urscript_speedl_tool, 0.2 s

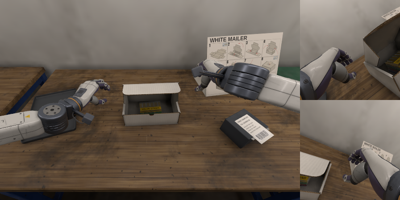R 179 332 434, -17 90 40, 13 -38 91, 50, tips 15 14 124, 21 80 125, 4 79 125, -13 80 122, -28 82 109. L -190 416 451, 33 74 59, -18 66 -73, 34, tips 15 -22 124, 21 -71 125, 4 -72 126, -13 -72 121, -27 -74 110. Base. Head 0 45. Camera 547, 0 71 71, 100 0 0

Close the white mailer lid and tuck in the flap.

speedl(in_tool([0.157, 0.038, -0.054, 0.45, -0.30, -0.39]), a=5) # right
rq_move(121) # right
set_thumb([0.000, 0.000, 0.000]) # right
set_index([0.000, 0.000, 0.000]) # right
set_middle([0.000, 0.000, 0.000]) # right
set_ring([0.000, 0.000, 0.000]) # right
set_little([0.000, 0.000, 0.000]) # right
speedl(in_tool([-0.043, -0.077, 0.065, -0.39, 0.11, 1.10]), a=5) # left
rq_move(163) # left
set_thumb([0.000, 0.000, 0.000]) # left
set_index([0.000, 0.000, 0.000]) # left
set_middle([0.000, 0.000, 0.000]) # left
set_ring([0.000, 0.000, 0.000]) # left
set_little([0.000, 0.000, 0.000]) # left
set_base([0.000, 0.000, 0.00])
set_head([0.00, 0.00])
